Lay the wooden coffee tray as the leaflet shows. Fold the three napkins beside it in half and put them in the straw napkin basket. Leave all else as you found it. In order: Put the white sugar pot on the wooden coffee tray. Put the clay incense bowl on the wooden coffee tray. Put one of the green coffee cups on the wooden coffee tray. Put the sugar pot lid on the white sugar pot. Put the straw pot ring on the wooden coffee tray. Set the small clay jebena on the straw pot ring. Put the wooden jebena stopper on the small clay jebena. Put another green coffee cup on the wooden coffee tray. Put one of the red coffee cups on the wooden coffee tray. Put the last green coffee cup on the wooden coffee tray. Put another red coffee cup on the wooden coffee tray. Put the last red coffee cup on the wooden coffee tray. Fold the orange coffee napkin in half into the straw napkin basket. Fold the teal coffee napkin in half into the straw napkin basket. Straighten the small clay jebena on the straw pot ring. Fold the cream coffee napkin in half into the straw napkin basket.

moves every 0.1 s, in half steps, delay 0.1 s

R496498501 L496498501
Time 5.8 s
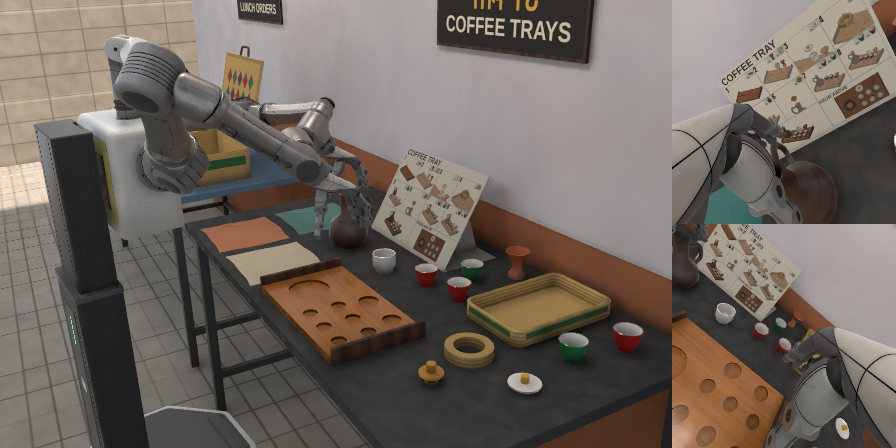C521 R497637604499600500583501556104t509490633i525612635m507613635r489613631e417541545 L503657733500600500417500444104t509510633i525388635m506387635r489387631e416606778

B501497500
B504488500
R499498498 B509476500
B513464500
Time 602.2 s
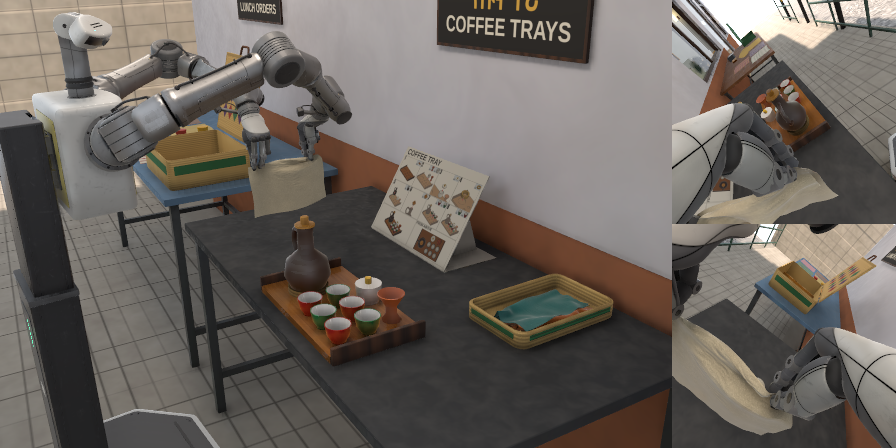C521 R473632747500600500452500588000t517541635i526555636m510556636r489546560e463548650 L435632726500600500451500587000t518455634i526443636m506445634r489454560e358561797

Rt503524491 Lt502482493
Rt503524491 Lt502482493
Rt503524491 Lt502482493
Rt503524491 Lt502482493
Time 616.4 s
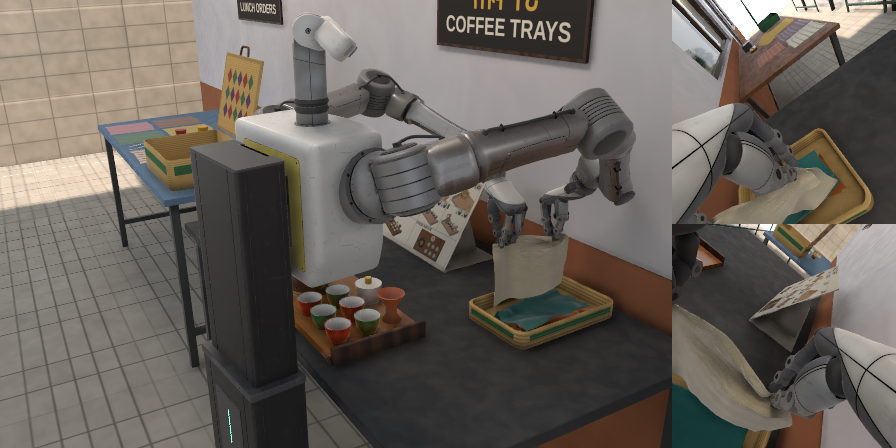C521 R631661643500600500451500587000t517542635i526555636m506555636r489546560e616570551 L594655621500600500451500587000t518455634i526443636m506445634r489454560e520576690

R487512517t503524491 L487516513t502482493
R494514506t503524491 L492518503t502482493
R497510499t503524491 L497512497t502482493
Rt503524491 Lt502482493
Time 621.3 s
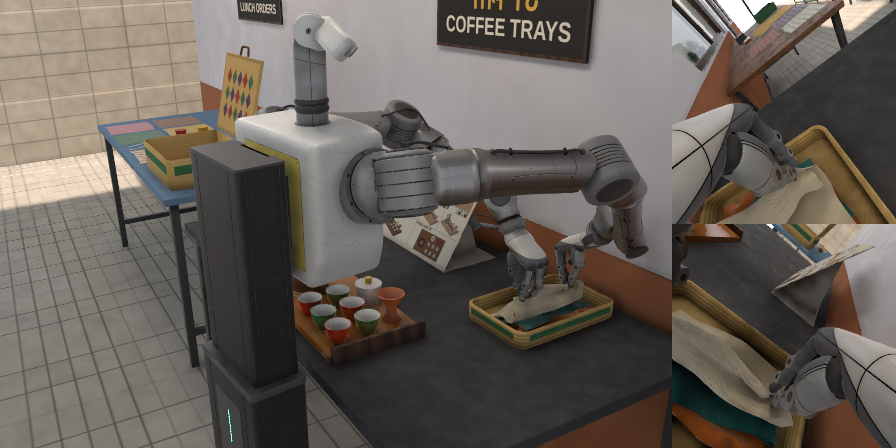C521 R639688629500600500450500587000t517542635i526555636m506555636r489546560e620590545 L605683603500600500450500587000t518455634i525444636m506446634r489454560e535595675

Rt503524491 Lt502481492
R497498499t503524491 L497500499t502481492
R499500496t503524491 L497502499t502481492
R502504493t503524491 L497506499t502481492
R503506491500502500500t503524491 L497508499t502481492
R503508491t503524491 L495512497t502481492
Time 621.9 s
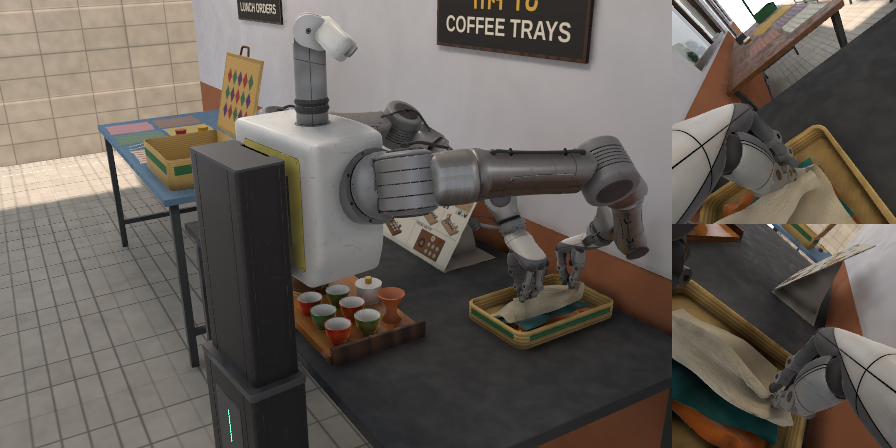C521 R639688628500600500450500587000t517542635i526555636m506555636r489546560e620591544 L605683603500600500450500587000t518455634i525444636m506446634r489454560e535595675

R504508488t503524491 L496514499498502501500t502481492
R504510488t503524491 L494512500t502481492
R503510491t503524490 L492510503500500500500t502481492
R500508494t503524490 L492508503t502481492
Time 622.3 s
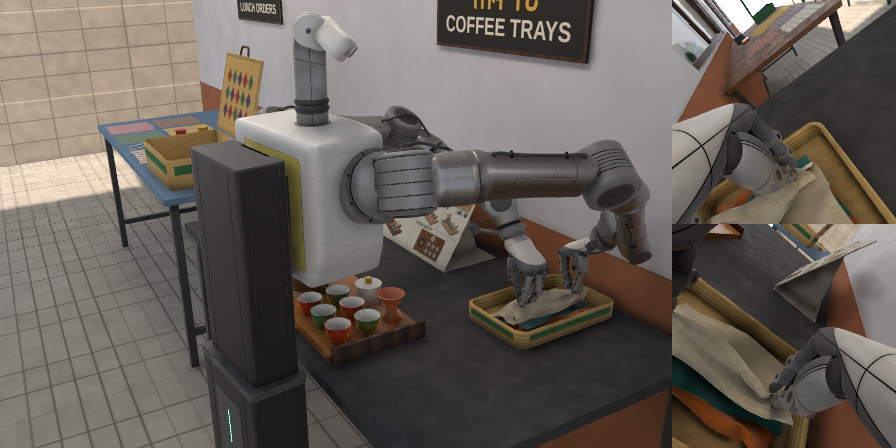C521 R641691626500600500451500587000t517542635i526555636m506555636r489546560e620592543 L604687603500600499451500587000t518455634i525444636m506446634r489454560e535599675

R499504496t503524491 L494504502t502481492
R499502496t503524491 L496502501t502481492
Rt503524491 Lt502481492
Rt503524491 Lt502481492
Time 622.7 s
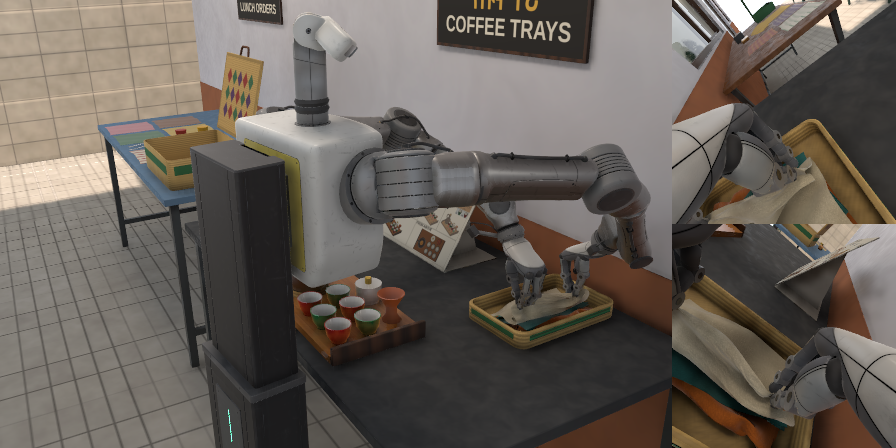C521 R641692625500600500451500587000t517542635i526555636m506555636r489546560e620594542 L604688603500600500451500587000t518455634i525444636m506446634r489454560e535600675

Rt503524491 Lt502481492
Rt503524491 Lt502481492
R496496501t503524491 L496494501t502481492
R497492503t503524491 L494492502t502481492
R495488504t503524491 L493488504t502481492
R494484506t503524491 L491484505t502481492
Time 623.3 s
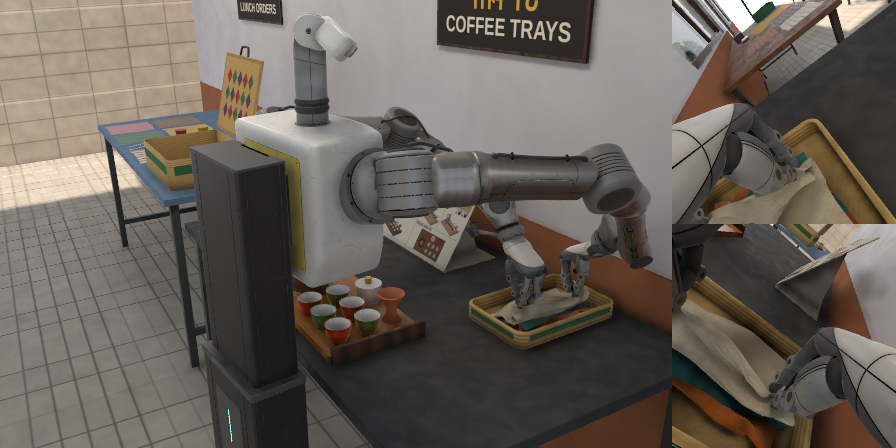C521 R641692625500600500451500587000t517542635i526555636m506555636r489546560e620593543 L604688604500600500451500587000t518455634i525444636m506446634r489454560e534599675

R492480509t503524491 L492480507t502481492
R491480511t503524491 L491480510t502481492
R489482512t503524491 L489482512t502481492
R489488516t503524491 L486486515t502481492
